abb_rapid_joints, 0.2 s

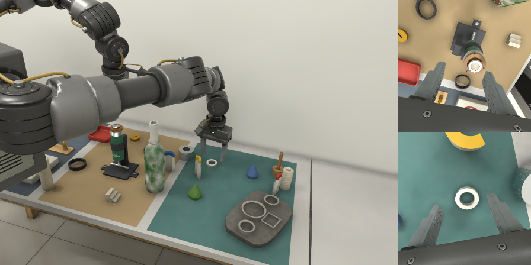R joints 89 13 -124 44 -64 23 -62, 672 -279 46, 1 0 -100, -14 99 0, 66. L joints 114 -7 -107 96 -68 21 127, 451 -46 224, 0 0 -100, -92 -39 0, 55. Torso joints 689. Base. Camera -172 -768 710, 72 47 -51, 58 -82 5
T_ROB_R: MoveAbsJ [88.6,13.2,-124.1,43.7,-63.6,22.7,-61.6], vmax, fine, tool0;
T_ROB_R: g_MoveTo 65.6;
T_ROB_L: MoveAbsJ [113.7,-7.3,-107.1,95.5,-67.8,21.4,126.5], vmax, fine, tool0;
T_ROB_L: g_MoveTo 55.3;
Set_torso [688.7];
Set_base [0.0,0.0,0.0];

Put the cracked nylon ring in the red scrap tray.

T_ROB_L: MoveAbsJ [112.9,-8.1,-106.0,97.7,-67.5,19.8,128.1], vmax, fine, tool0;
